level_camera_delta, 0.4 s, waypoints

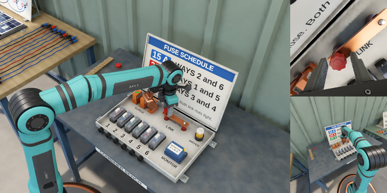R 93 971 900, 0 100 0, 33 0 -94, 44. Camera 1032, -1 70 71, 100 1 0

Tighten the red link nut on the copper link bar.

R499500500500501500460
